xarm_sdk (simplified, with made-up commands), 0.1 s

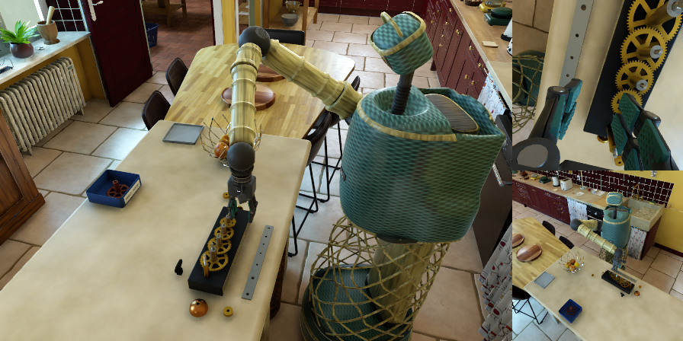R 582 151 152, 1 0 -100, 94 -33 1, 52. Base. Camera 615 1069 1037, -7 -79 -61, -100 9 0
arm.set_servo_cartesian([582.2, 151.3, 152.4, 179.7, -0.2, 70.5])
arm.set_gripper_position(395)
base.move(0.0, 0.0, 0.0)

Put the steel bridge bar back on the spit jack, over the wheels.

arm.set_servo_cartesian([554.6, 195.9, 138.3, 179.7, -0.2, 70.0])
